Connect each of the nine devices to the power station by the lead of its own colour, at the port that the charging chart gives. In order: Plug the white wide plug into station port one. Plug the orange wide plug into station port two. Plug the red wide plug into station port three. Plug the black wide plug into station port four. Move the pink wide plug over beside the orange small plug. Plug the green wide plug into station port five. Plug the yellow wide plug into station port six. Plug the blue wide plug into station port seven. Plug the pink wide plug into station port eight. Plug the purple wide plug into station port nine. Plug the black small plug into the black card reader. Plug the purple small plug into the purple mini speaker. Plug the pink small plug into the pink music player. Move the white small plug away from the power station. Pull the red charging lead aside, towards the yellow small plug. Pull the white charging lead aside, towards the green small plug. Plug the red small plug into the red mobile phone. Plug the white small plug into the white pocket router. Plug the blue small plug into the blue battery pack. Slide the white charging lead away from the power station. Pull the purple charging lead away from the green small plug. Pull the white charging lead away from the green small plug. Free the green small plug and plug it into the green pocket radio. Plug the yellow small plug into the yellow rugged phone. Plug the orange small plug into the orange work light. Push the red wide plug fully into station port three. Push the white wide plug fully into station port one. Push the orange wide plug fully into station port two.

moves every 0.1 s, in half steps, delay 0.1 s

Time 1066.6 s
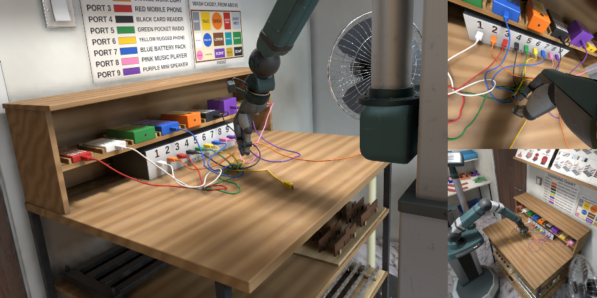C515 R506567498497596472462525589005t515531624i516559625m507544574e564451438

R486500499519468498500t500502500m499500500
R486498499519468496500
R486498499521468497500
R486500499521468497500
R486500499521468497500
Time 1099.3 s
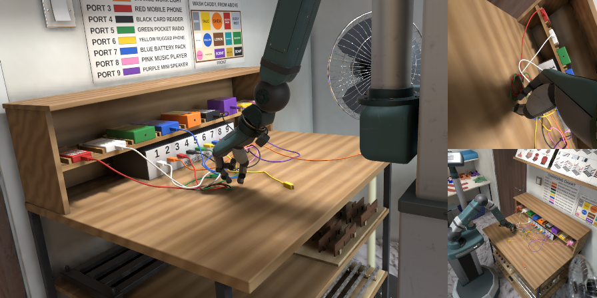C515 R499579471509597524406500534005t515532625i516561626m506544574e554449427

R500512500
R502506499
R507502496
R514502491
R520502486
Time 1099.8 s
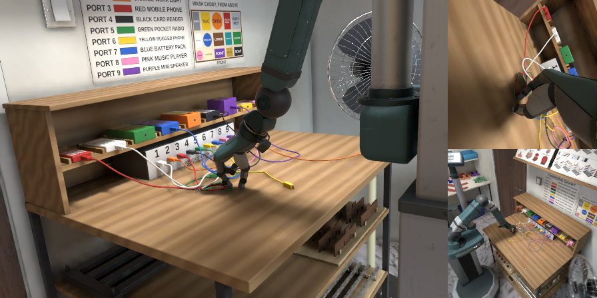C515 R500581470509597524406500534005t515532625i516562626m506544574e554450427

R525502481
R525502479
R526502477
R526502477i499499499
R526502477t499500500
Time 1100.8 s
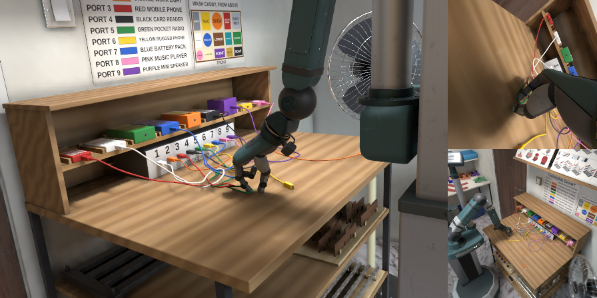C515 R510581461508597524406500533005t514532625i515561625m506544574e556445425

hold
Ri499500500
hold
R500500498
R507500489500498500500
R515500481
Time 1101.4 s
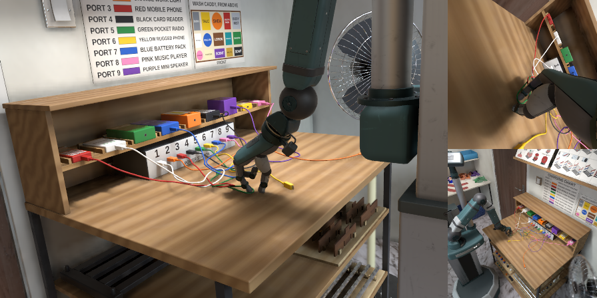C515 R511581460509597524406500533005t515533624i515561625m506544574e556445424

R518500477t500499500
R518500477500498500500
R518500477
R518500477500498500500
R512500484
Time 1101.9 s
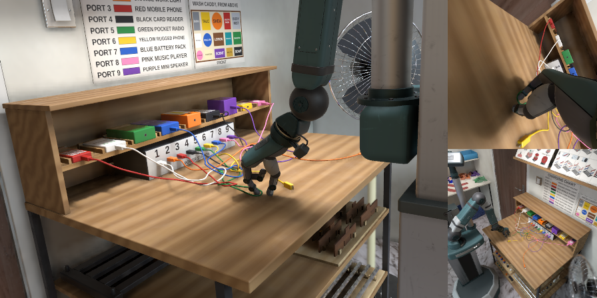C515 R515581455508597525405500532006t515532624i515562625m506544574e557443423

hold
hold
hold
R500500500i500499500
R498500501
R494500507
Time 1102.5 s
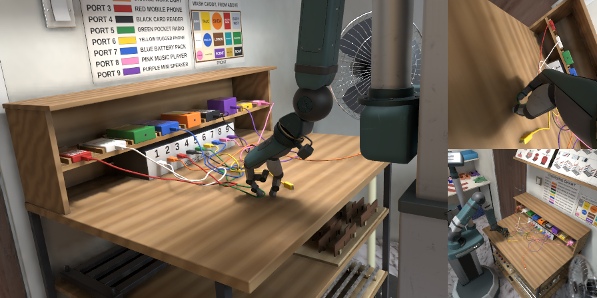C515 R515581454508597525405500531006t515532624i515561625m506544574e557443423

R493496511
R492484515500502500500
R492470515
R495460511496506501500
R500458510489514502500
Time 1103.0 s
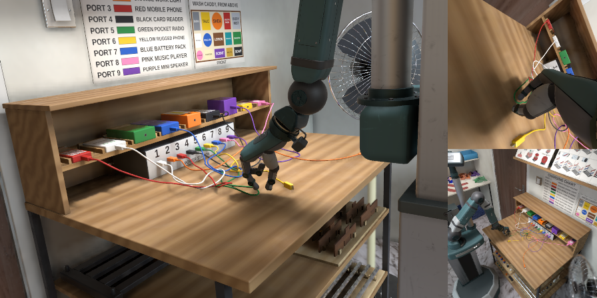C515 R514576457508597524405500533005t515532624i515561625m506544574e558441422

R503466515479528503500
R504478519469542503500
R506488520464550504500
R506490520464552504500
R508490520467554502500
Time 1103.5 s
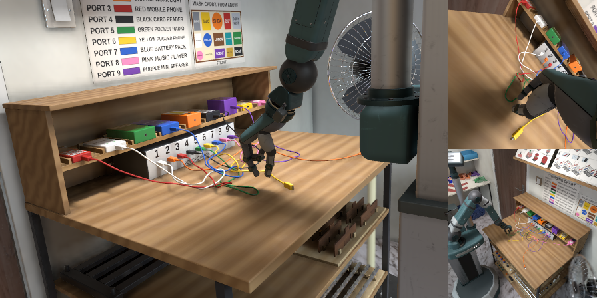C515 R514570460509599494424510564005t515532624i515561625m506544574e565436422

R509490523467556502500
R510492521469556501500
R508492520469556499500
R510492519471556499500
R510492519474556498500
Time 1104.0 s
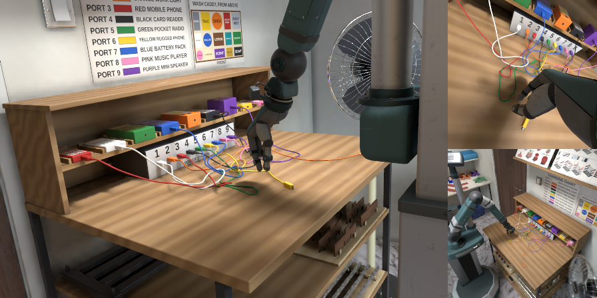C515 R516567464497593464463532587005t515532624i515561625m506544574e567436424

R510494519474558498500
R510494519474558496500
R510492517477558495500
R511492515477556493500
R511492515479556491500
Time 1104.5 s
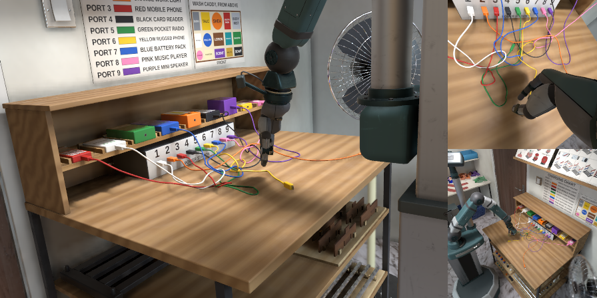C515 R518565468477584451512552585005t515532624i515561625m506544574e568438427

R509494514481554492500
R506494512487544493500
R504496507491530494500
R503498503495514497500
hold
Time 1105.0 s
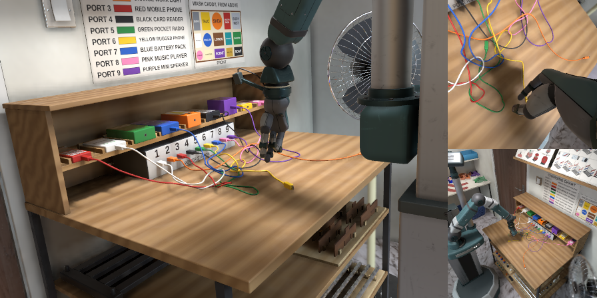C515 R519564470466580452541559569005t515532624i515561625m506544574e568439429

R500500500500500500500
hold
Ri500501500
Rt500494501i500509502m500501504
Rt500481502i500519503m499508527
Rt500465500i506537500m498533546
Rt500463498i507533498m498557544
Rt500473497i504519498m501554525
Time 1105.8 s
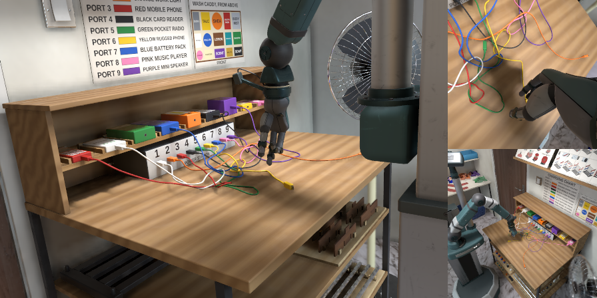C515 R519564470465580452541559569050t515508626i518588628m505559612e568439429

Ri504511497
Ri503506498m502513499
Rm501505499
R498500500501496502500t500508501i501494500m501493499
R492502500511484507500t500515501i500490500m500488500
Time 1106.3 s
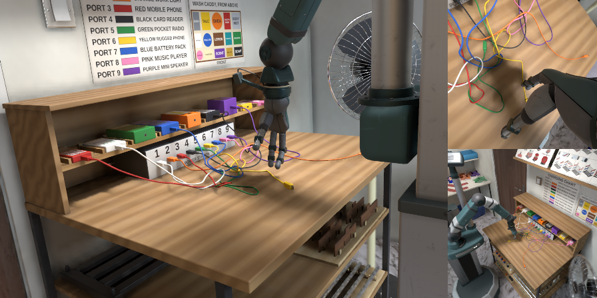C515 R519564470465580452541559569096t515489623i524602625m506605625e568439429

R485504503518472512500t500514501m500488500
R483506502522466513500t500511500i500491499m500488500
R483506502522466513500t500511500i500490500m500488500
R483506502522466511500t500512500i500489500m500488500
R481506502524466512500t500511500i500488500m500488500
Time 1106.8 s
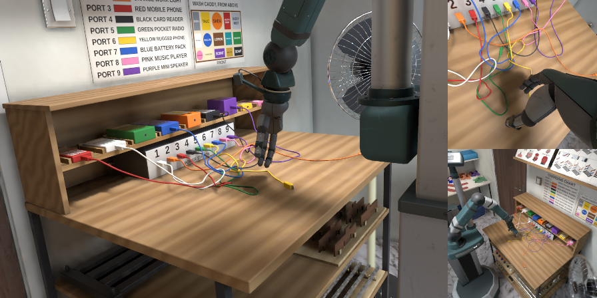C515 R515566471469585456515550586062t515508625i524586626m506586625e567438428

R481508502524468510500t500510500i500489500m500488500
R481506502524468510500t500509500i500488500m500488500
R484506500527468508500t500509500i500488500m500488500
R484506500527468508500t500510500i500487500m500488500
R482508500527470506500t500511500i500494500m500495500
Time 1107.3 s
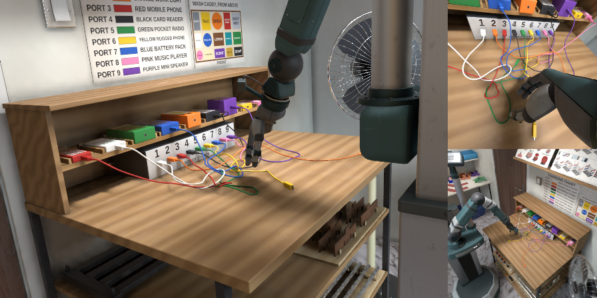C515 R510568472474591468484529594029t515523625i524568626m506568625e566439427

R482508500527470506500t500505500i500495500m500495500
R482508498530470505500t500505500m500497500
R482506500532470505500t500502499i500497499m500498499
R482506500532472505500t500502500i500499500m500499500
R484508498532472503500t500502500
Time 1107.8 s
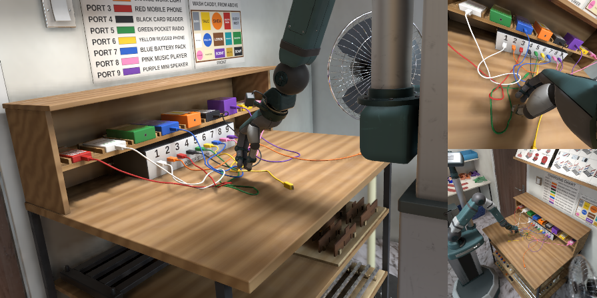C515 R506569473476596486457502590013t515532624i524560625m506561625e563442427

R484508498532474503500
R482508498532474503500
R482508498534474502500
R484506498531478501500
R492504498518488502500
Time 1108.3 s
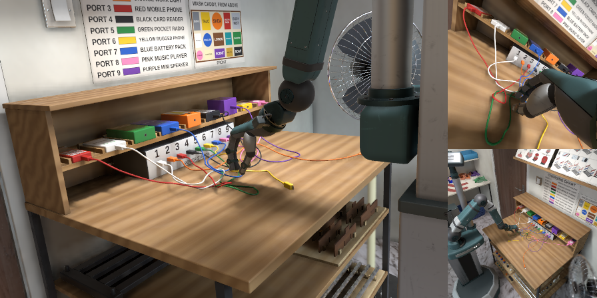C515 R501572474475596509437476574012t515533625i524561626m506561626e558446429

R496502499
hold
hold
R498506501
R493514503
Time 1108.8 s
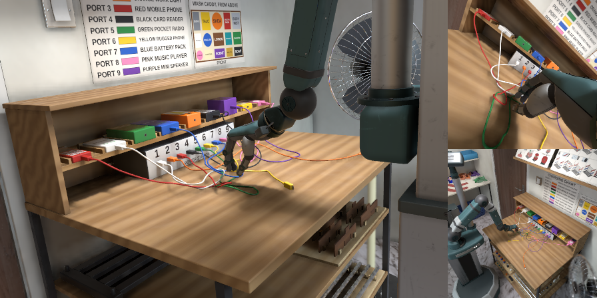C515 R500572474474596513435472571012t515534625i524561626m506561626e558447429

R489522502
R489526502
R493526503
R496522501
R498516500
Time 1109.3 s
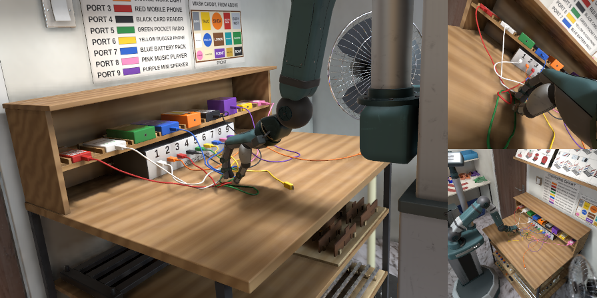C515 R498578475473596513435472571012t515534625i524561626m506561626e555453431

R500510500
hold
R500502500500500498500
Rt500505500i500494500m500494500
R500500500500500500500
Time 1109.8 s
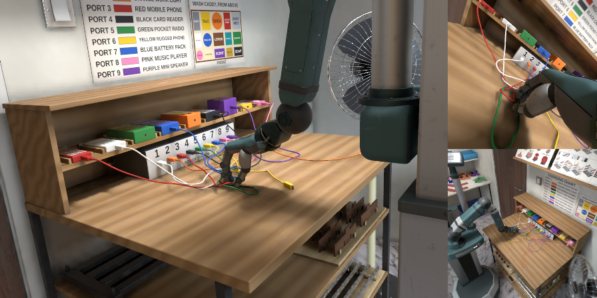C515 R498580474474596513435473571011t515534625i524561626m506561626e554454431

Rt500505500i500493500m500494500
Rt500505500i500493500m500494500
R500500500t500503499i500497499m500499499
R500502500t500506498i499496498m500497498
R500504500t501510497i499494498m499495498
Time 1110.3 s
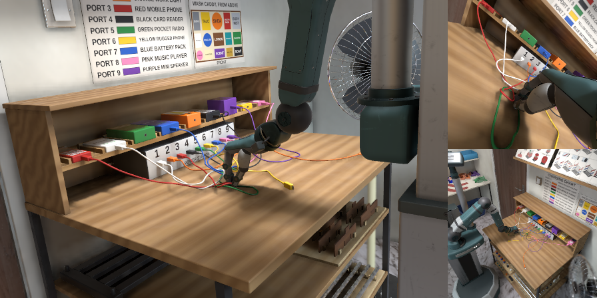C515 R498580475474596513435473571000t515541624i524552626m506553625e554454432

Rt501513496i498493498m499493498
Rt501512496
R500500500m500495497
Ri498493497m500495497
R502500499
R508500492
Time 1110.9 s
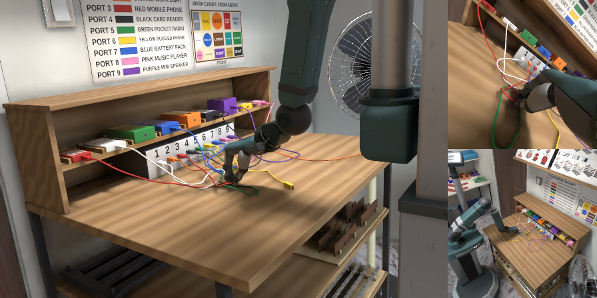C515 R498581474474596513435473571000t515544624i523550625m506550624e554455432

R516500483
R519500480
R520500478
R519500480500498500500
R519500480
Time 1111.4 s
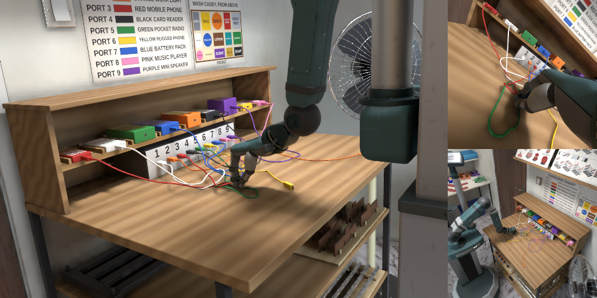C515 R502581470474596513435473571000t515544624i523550625m506549624e554453431

R519498480
R519498480
R520500478
R517502479
R511500488
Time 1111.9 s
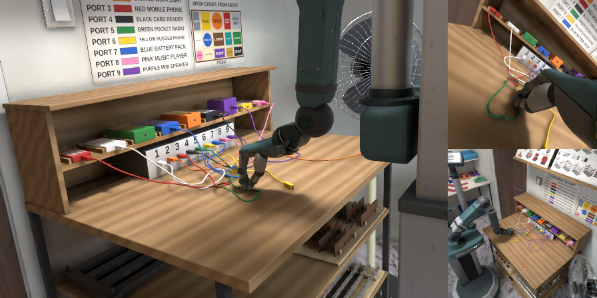C515 R507581465474596513434473570000t515544624i523550625m506549624e555452430

R505500495
hold
hold
R504500491500498500500
R509500479
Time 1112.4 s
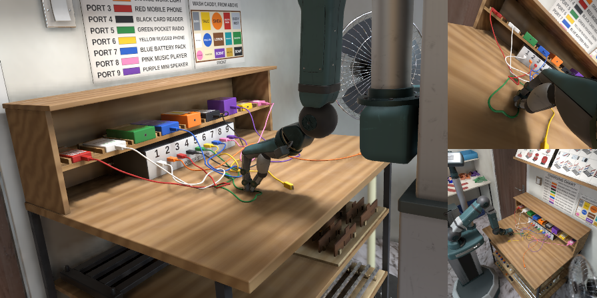C515 R508581463474596512434473570000t515544624i523550625m506549624e555451430

R510498474500496500500
R510498474
R510500476500496500500
R510500474
R512500474500496500500
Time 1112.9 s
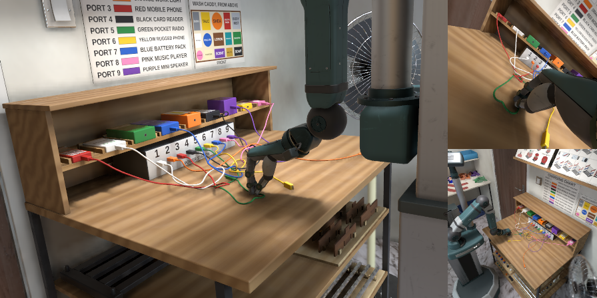C515 R511580457473596512432473568000t515544624i523550625m506549624e554451428

R512500476t501511496
R506500485
hold
hold
hold
R492500492500498500500
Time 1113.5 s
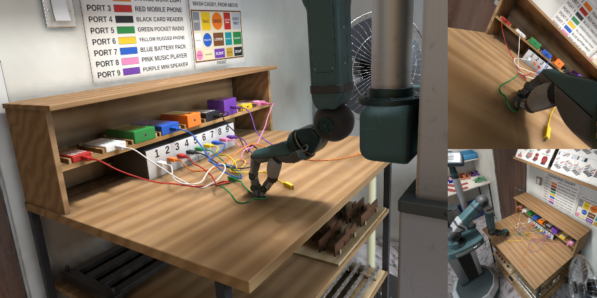C515 R512580453473596512431473567000t515545624i523551625m506549624e553450427

R485500486500494500500
R479500483500494500500
R479500483500494500500
R479500483500494500500
R481498483500494500500
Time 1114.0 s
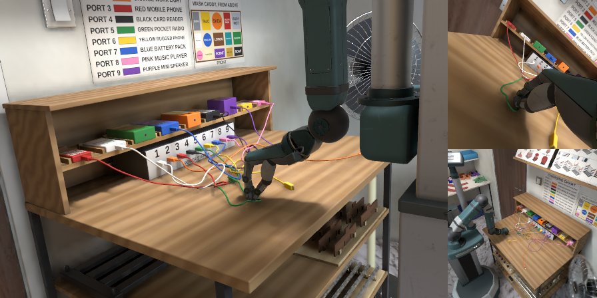C515 R508581450473596510428472564000t515545624i523551625m506549624e551451424

R488498489
R495500495
hold
hold
hold
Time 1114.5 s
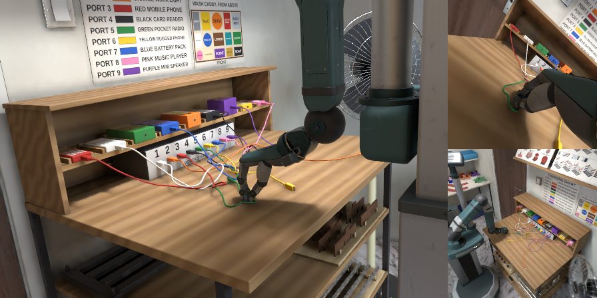C515 R506581448472596510427473563000t515545624i523551625m506549624e551451423

hold
R499498504
R500496508500502500500t501510496
R500498508t501505498i499498499m500500499
Rt500494500i500505500m500508501
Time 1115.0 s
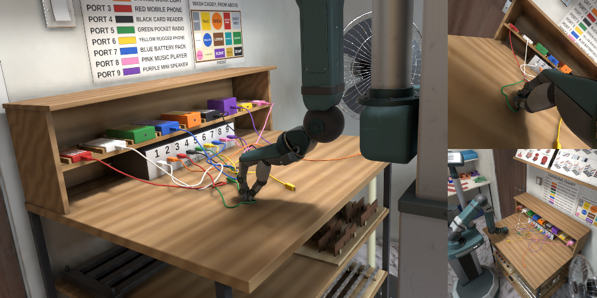C515 R506580449472596510428472563000t515545624i524551625m506549624e551450424

R500500500t500487501i500507500m500513502
Rt500486501i501509500m500513502
Rt500490501i500508500
Ri500505500m500502500
Rt500495501
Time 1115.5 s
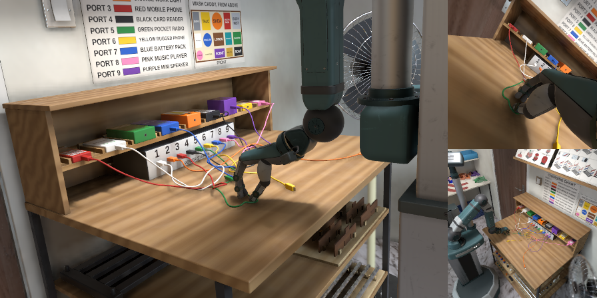C515 R506580450472596510428472563012t515534624i524561625m506563625e551450424

R500498500t500494501
R501488502
R501476504
R502464509494506499500t500497500
R503458515486512499500
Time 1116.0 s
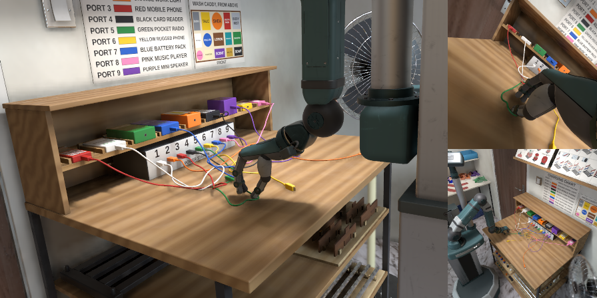C515 R506576450473596509428474565018t515529625i524562625m506562625e554446422

R506466526472524496500t500499500
R506480534461534493500t500502500
R507488541454542493500t500503500
R509490541453546491500t500503500
R511490542455548491500
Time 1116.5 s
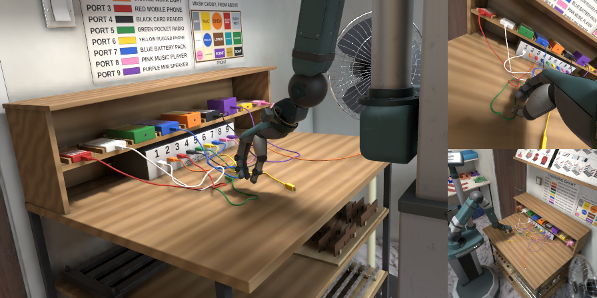C515 R507570458477596483452504588017t515530624i524562625m506562625e562438422

R511492542457548490500
R513492542458550488500
R513494540460552487500
R513492540462552485500
R513492540465552484500
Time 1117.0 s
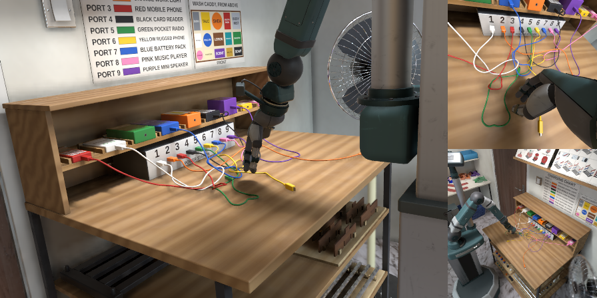C515 R510569466473588462492538592016t515531624i524562625m506562625e564438425

R514494538467552482500
R512494536469550483500
R510494529475542484500
R507496522482532488500
R504498511491516494500
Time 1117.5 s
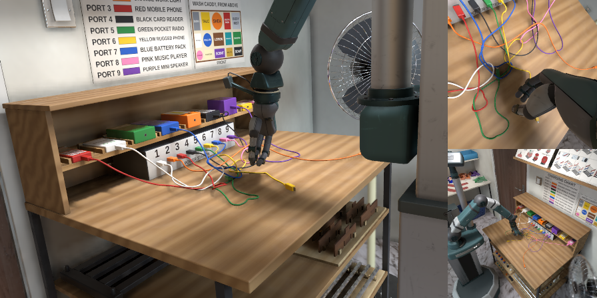C515 R512566475466581452538559571016t515531624i524562625m506562625e564444432

R501500502497504497500
hold
R500500500500500500500
hold
R500500500502496500500t500501500i500499500
R495502505509478506500t500504499i500498499m500498499
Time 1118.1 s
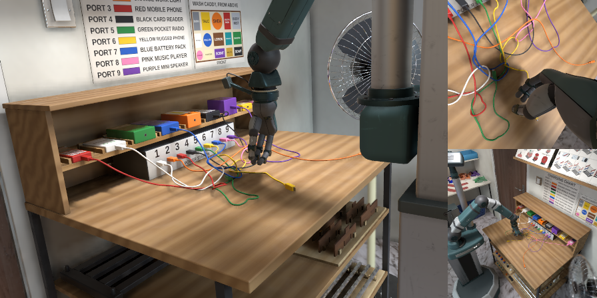C515 R512566475466581451540559570016t515531624i524562625m506562625e564445432

R489504512516460510500t500503500i500497500m500497500
R486504517520450511500t500504499m500498499
R486504517522448509500t501508498i499497499m500497499
R486504515525448508500t500502500i500499500m500499500
R487504513527448508500t500504499i500498499m500498500
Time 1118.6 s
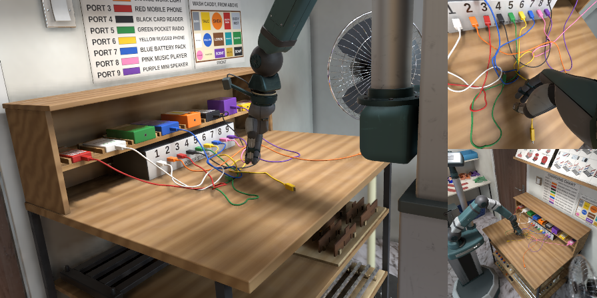C515 R509568479480587454501547588005t516538623i523558625m506559624e564445433

R487504513529448507500t499497501i501501501m500501501
R487504513530448505500t499496501
R487506513530450503500
R487506511533450501500
R485504511533450499500t500499500
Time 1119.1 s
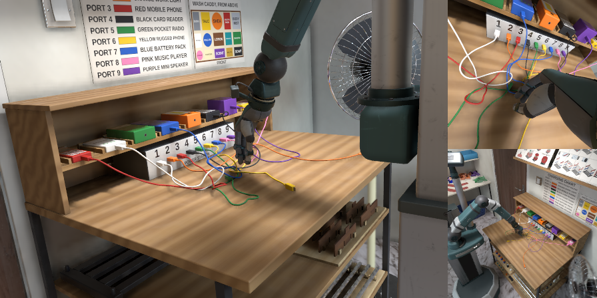C515 R506570484494596474458521588010t515534624i524559625m506559625e563445432

R486504509535452498500
R488506509536454496500
R489506510534458496500
R492504506523472497500
hold
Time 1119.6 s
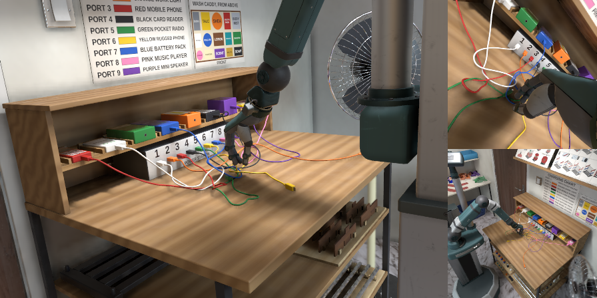C515 R504571487502600501429501570010t515534624i524559625m506559625e562446432

hold
hold
R498508501
R497516503
R495526505
R495530505
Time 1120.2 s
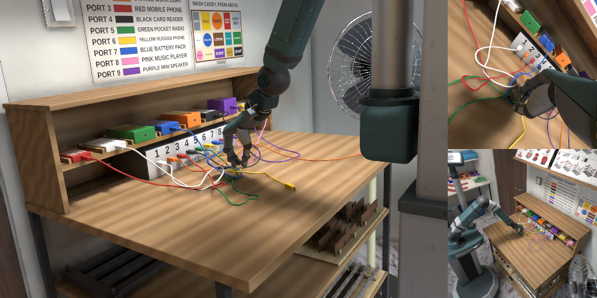C515 R503573488502600503427500568010t515534624i524559625m506559625e560449433

R497526505
R500522502
R500516500
R500510500
R500504500
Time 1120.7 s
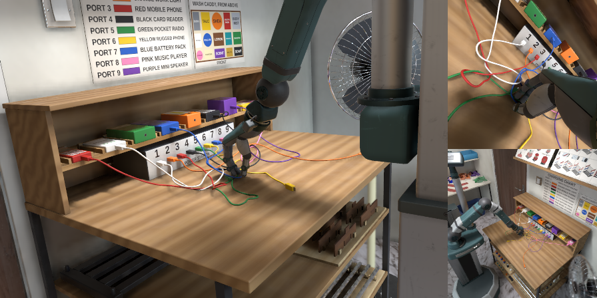C515 R502579488502600502427500569010t515534624i524559625m506559625e558453435

hold
R500500500
hold
Rt500504500i500495500m500495500
hold
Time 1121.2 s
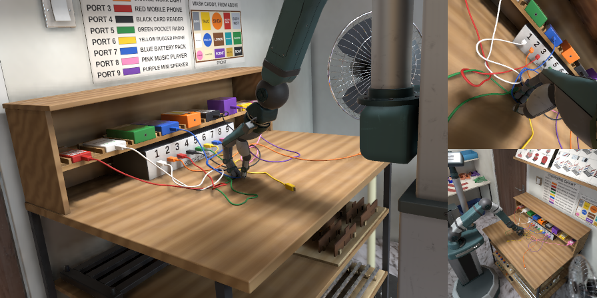C515 R502580489502600503427500569009t515535624i524558626m506559625e558453435

Rt500504500i500494500m500495500
Rt500504500i500494500m500495500
Rt500504500i500494499m500495500
Rt500504500i499493498m500495500
Rt500504501m500495500
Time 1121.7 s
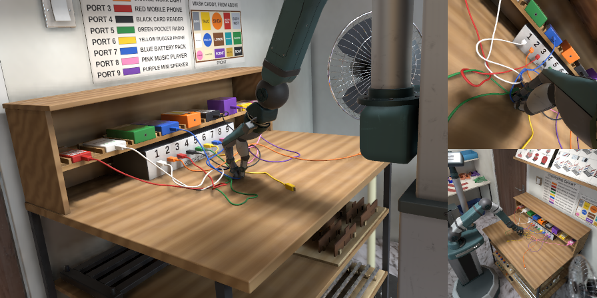C515 R502580489502600503427500569000t515540624i524549625m506551626e558453435

Rt500505500m500496500
Rt500506499
Rt501505498i499499500m500497498
R500496500t501510496i499497499m500495497
R500488500t501514495i498495498m499493496
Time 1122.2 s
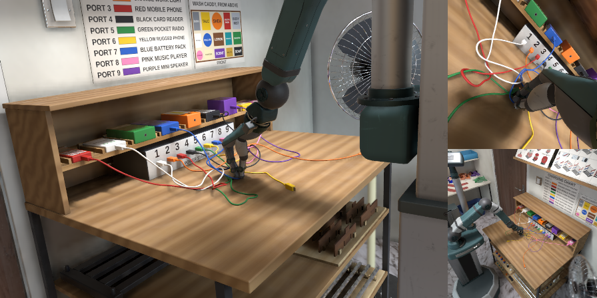C515 R502579489502600503427500569000t515541625i524549625m507549626e558453435

R500480500t501514495i498494498m499493496
R500476500
R500480500
hold
Rt500501499i500502500m500501499
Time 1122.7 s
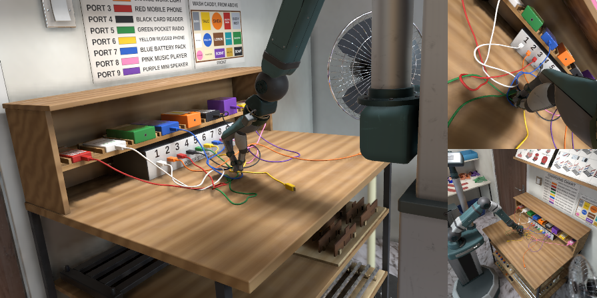C515 R502575489502600503427500569000t515543625i524548625m507549626e560450434

R500500500
hold
Rt501504499i500501500m499500500
Rt501505499m499499500
hold
Rt501504499
Ri501502500m500499499
hold
hold
hold
Rt501503499
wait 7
Ri501503500
hold
hold
R499498494502494499500t500502499i502507502
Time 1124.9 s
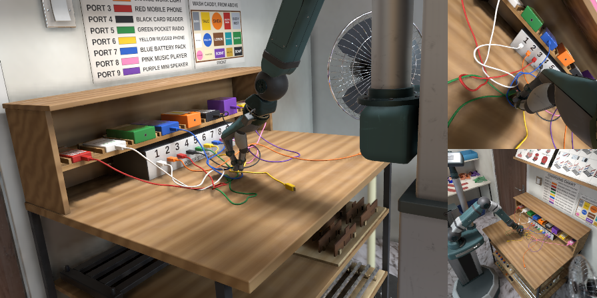C515 R502575489502600503427500569000t514541625i524548625m506551625e560450434

R499494487505488495500t500497499i502508501m500504500
R499492477510480492500t500491499i502512501m500509500
R501490471514474491500t500489500i501512500m500511500
R499492467516474493500i500511500
R499496469517474496500i499506499
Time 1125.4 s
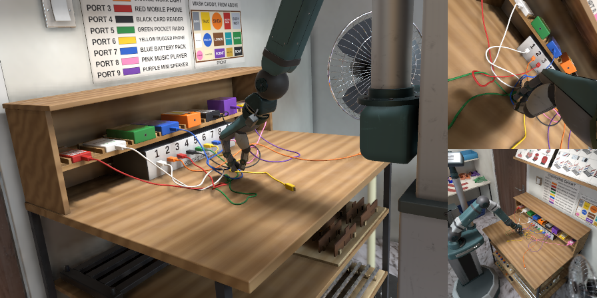C515 R502573484507599512417499556011t514533624i525559626m506560625e560447431

R499502469521474497500
R499502469521474497500i499500499
R500502475517480498500
R498502481513486499500t501501500i500499500
Ri500499500
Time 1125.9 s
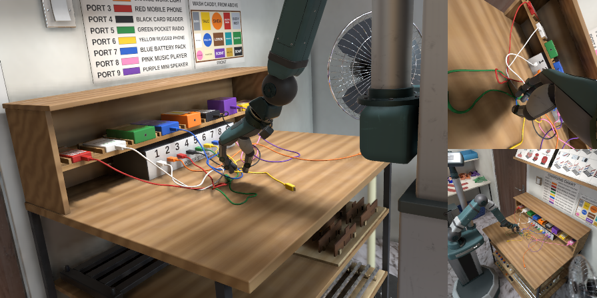C515 R502573478505595529407493537017t515530624i524563625m506562625e558446428

R499500496502498500500
hold
hold
R492504498500498500500
R484510498
